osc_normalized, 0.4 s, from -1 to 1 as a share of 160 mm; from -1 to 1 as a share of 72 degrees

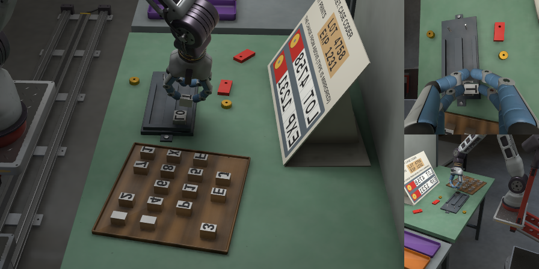R 757 71 92, -10 42 -90, 99 -2 -12, 0, tips 18 -10 143, 18 6 142, -18 20 147, -18 -21 146. Camera 857 -1201 927, -4 80 -60, 100 5 -1

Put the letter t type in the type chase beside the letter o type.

[-0.075, 0.122, -0.183, 0.004, 0.011, 0.013, 1.00, 0.000, 0.000, 0.000, 0.000, 0.000, 0.000, 0.000, 0.000, 0.000, 0.000, 0.000, 0.000]
